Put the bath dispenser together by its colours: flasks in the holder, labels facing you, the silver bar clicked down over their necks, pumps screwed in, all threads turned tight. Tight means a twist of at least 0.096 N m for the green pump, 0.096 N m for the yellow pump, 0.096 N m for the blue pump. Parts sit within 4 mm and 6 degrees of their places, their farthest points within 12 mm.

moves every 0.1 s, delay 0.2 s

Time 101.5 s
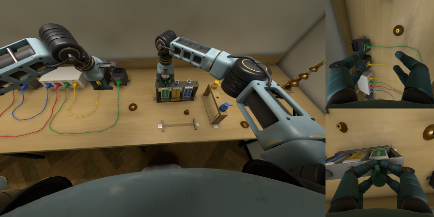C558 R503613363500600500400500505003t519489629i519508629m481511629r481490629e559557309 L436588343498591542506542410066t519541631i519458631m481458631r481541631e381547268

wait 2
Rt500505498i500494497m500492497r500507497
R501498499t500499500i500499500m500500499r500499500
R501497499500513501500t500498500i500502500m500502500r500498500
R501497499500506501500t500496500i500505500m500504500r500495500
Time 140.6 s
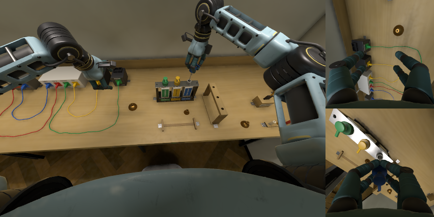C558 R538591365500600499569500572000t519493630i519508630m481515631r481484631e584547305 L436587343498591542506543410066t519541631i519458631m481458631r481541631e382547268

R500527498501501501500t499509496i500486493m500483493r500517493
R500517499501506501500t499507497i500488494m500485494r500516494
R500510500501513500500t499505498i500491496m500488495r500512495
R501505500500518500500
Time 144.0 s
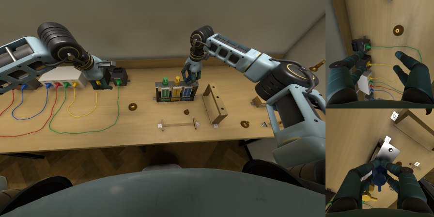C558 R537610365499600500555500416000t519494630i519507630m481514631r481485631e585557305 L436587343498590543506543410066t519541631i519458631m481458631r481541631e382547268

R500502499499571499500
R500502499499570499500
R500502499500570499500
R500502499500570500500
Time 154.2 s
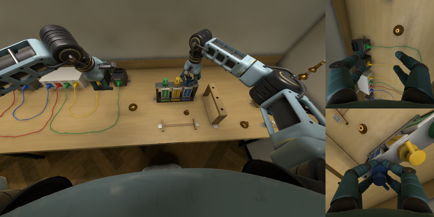C558 R537613365500600500417500556008t519488630i519512630m481513630r481486630e584563304 L436588343498591542506543410066t519541631i519458631m481458631r481541631e381547268

R501499499500473500500t499491501i500508500m500508501r500492501
R500499499500457500500m500506501r500495501
R500499499500444500500t500497501i500503501m500503501r500498501
R500499499500437500500
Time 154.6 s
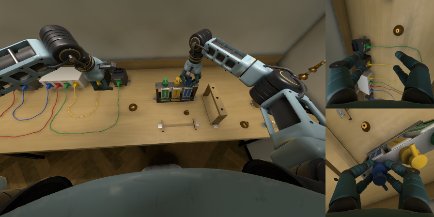C558 R537612365500600499411500545021t519481630i519518630m481519630r481480630e584562304 L436588343498591542506542410066t519541631i519458631m481458631r481541631e381547268

R500499499500433501500
R501499499500432501500
R501499499501432501500
R501499499501432500500
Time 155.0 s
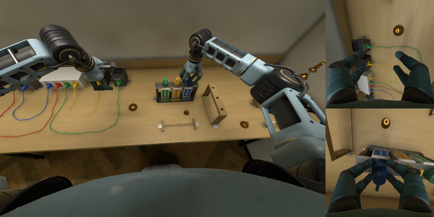C558 R537612365500600499402500480027t519478631i519522631m481522631r481478631e584561304 L436588343498591542506543410066t519541631i519458631m481458631r481541631e381547268

R500500499501432500500
R500499498501431500500
R500499498500431500500
R500499498500431500500
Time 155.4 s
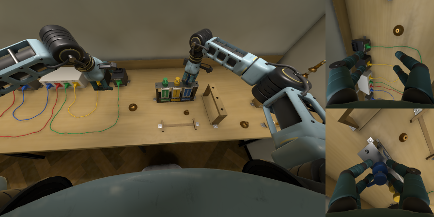C558 R537612365500600500453500412027t519478631i519522631m481522631r481478631e584560304 L436588343498591542506543410066t519541631i519458631m481458631r481541631e381547268

R500500499500432500500
R500500499501432500500
R501499499501432500500
R501499499501431500500
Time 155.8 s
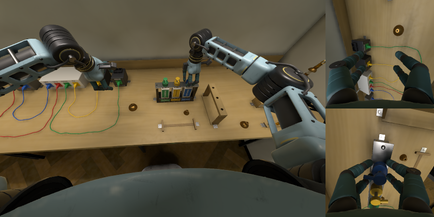C558 R537612365500600499530499405027t519478631i519522631m481522631r481478631e584559304 L436588343498591542506543410066t519541631i519458631m481458631r481541631e381547268

R501499499500431500500
R500499499500435500500
R500499499500441501500
R500499499500454501500
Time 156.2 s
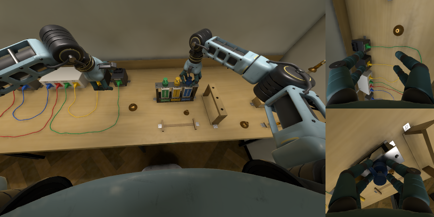C558 R537612365500600500584500446027t519478631i519522631m481522631r481478631e584558304 L436588343498591542506543410066t519541631i519458631m481458631r481541631e381547268

R501500499500472500500
hold
hold
hold
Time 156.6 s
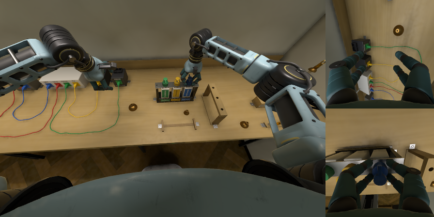C558 R537612365500600499600500502027t519478631i519522631m481522631r481478631e584558304 L436588343498591542506543410066t519541631i519458631m481458631r481541631e381547268

hold
R500499498501498500500t500505500i500495500m500494500r500506500
R500499498501496501500
R500499498500496501500t500505500i500495500m500494500r500506500
R501499499500497500500t500505500i500495500m500494500r500506500
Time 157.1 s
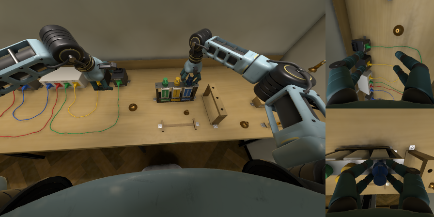C558 R537612365500600500600500504023t519480631i519520631m481520631r481480631e584558304 L436588343498591542506543410066t519541631i519458631m481458631r481541631e381547268

Rt500501499i500498499m500498499r500502499
R501500499500503500500t500504498i500494497m500493497r500507497
R500500499500516500500t499507497i500488495m500488495r500512495
R500500499500532500500t499508497i500487495m500487494r500514494
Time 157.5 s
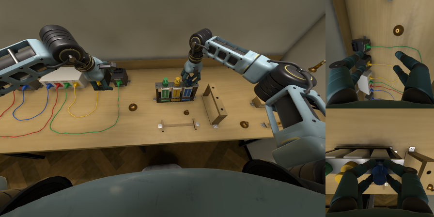C558 R537612365500600500600500507015t519485631i519516631m481515631r481485631e585558304 L436588343498591542506543410066t519541631i519458631m481458631r481541631e381547268

R500499499500547500500i500489496m500489495r500511495
R500499498500557500500t500507498i500489496m500489496r500511496
R500499498500563500500t500508497i500488495m500487495r500513495
R501499498500565500500t500509497i500486494m500485494r500515494
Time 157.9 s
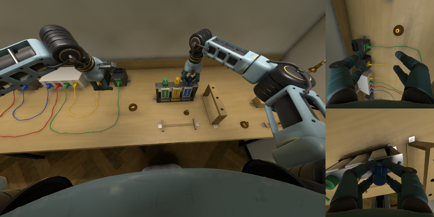C558 R537612365500600500596500471010t519487630i519513630m481512630r481488630e584558304 L436588343498591542506543410066t519541631i519458631m481458631r481541631e381547268

R501500499500565500500t500510496i500484493m500483492r500517492
R501500499500565500500
R500500499500566500500t499510496i500484493
R500500499500566500500r500517492
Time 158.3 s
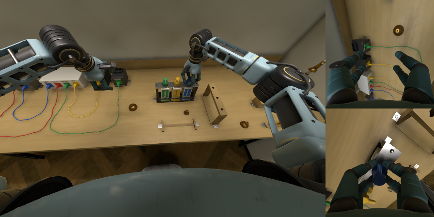C558 R537612365500600500559500419008t519488630i519512630m481511630r481488630e585559304 L436588343498591542506543410066t519541631i519458631m481458631r481541631e381547268

R500500499500566500500e498499501
R500500499499565500500
R500499499499565500500
R500499499500566500500
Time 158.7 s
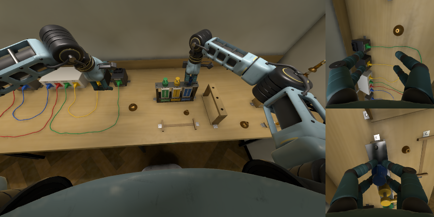C558 R537613365500600500487500401007t519489629i519512629m481511630r481488630e584560304 L436588343498591542506542410066t519541631i519458631m481458631r481541631e381547268

R501500499500566500500
R501500498500566500500
R501500498500566500500
R500500498500565500500
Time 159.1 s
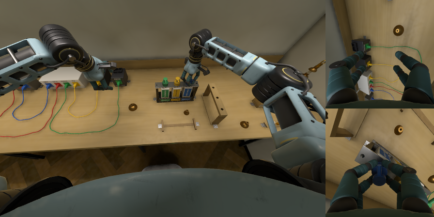C558 R537612365500600500423500436007t519489629i519512629m481511630r481488630e584560304 L436588343498591542506542410066t519541631i519458631m481458631r481541631e381547268

R500500499500560500500t499507497i500487495m500486494r500514494
R500500499500552500500t499506498i500489496m500488495r500512495
R501500499500535500500t499508497i500487495m500487494r500514494
Rt500511496i500485493m500486494
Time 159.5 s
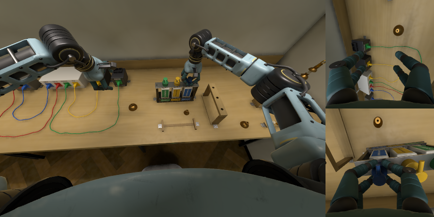C558 R537613365500600500401500512008t519488630i519512630m481511630r481490630e584561304 L436588343498591542506543410066t519541631i519458631m481458631r481541631e381547268

Rt500512495i500484493m500485493r500513494
R500500499500503501500i500485493
hold
Ri500485493m500484493r500514493
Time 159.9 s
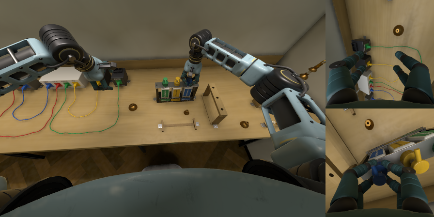C558 R537613365500600500406500533008t519487630i519511630m481511630r481491629e584561304 L436588343498591542506543410066t519541631i519458631m481458631r481541631e381547268

R500499499t499507497i500488495m500488495r500511495
Rt499493501i500504500m500504500r500494500
R500498499500499500500t499478502i500523502m500523502r500476502
R501498498500494500500t499474501i500529501m500529501r500470501
R501497498500485500500t500478500i500528500m500527500r500470500
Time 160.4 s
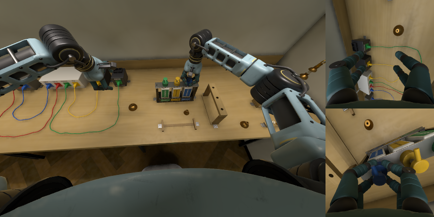C558 R537613365499600499406500534009t519486630i519511630m481511630r481490629e584561304 L436588343498591542506543410066t519541631i519458631m481458631r481541631e381547268

R501497499501473500500t500490500i500515500m500514500r500484500
R500492499501472500500t500497500r500494500
R499484499500480500500i500503500
R501473498501491499500i500501500r500501500
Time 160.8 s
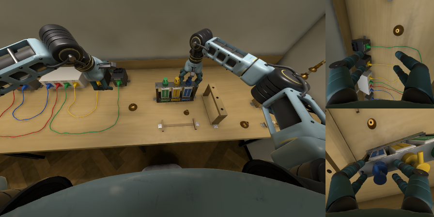C558 R537612365499600499402500520062t519460631i519539631m481539631r481460631e584561304 L436588343498591542506543410066t519541631i519458631m481458631r481541631e381547268

R503461498503499499500i500499500
R511453496508505500500
R523448494514511500500
R535449491519515501500
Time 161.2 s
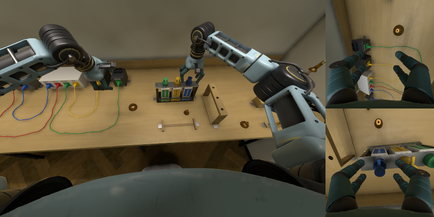C558 R538605365500600501400500503065t519460631i519541631m481540631r481459631e585558304 L436588343498591542506542410066t519541631i519458631m481458631r481541631e382547268

R544452489522517502500
R549458488522517502500
R551466488520515503500
R547475489516512503500
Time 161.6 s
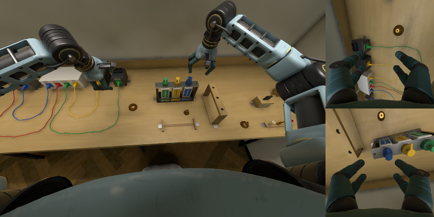C558 R547588363501598520402497517064t519460631i519540631m481540631r481459631e597553298 L436588343498591542506542410066t519541631i519458631m481458631r481541631e381547268

R538485492511509502500
R526492494507505501500
hold
hold
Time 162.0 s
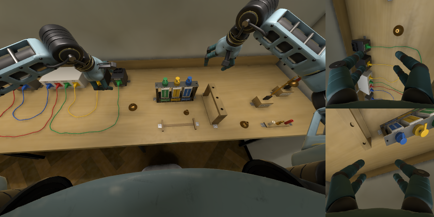C558 R561579361502592538405490529064t519460631i519540631m481540631r481459631e611551286 L435588344498591542506543410066t519541631i519458631m481458631r481541631e381547268

hold
hold
hold
hold
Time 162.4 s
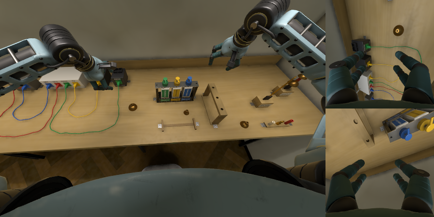C558 R566578360503591542406488532064t519460631i519540631m481540631r481459631e613551283 L436588344498591542506542410066t519541631i519458631m481458631r481541631e381547268

hold
hold
hold
hold
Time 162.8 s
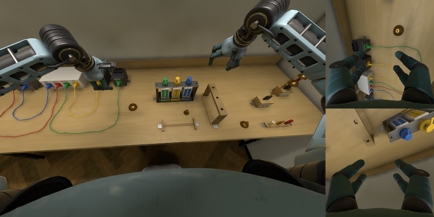C558 R566578360503591542406488532064t519460631i519540631m481540631r481459631e613551283 L436588344498591542506543410066t519541631i519458631m481458631r481541631e381547268

hold
hold
hold
hold
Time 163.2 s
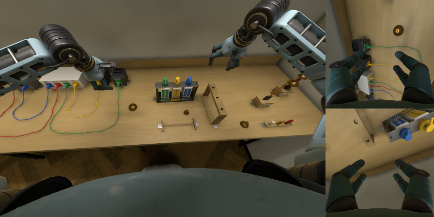C558 R566578360503591542406488532064t519460631i519540631m481540631r481459631e613551283 L436588344498591542506543410066t519541631i519458631m481458631r481541631e381547268

done
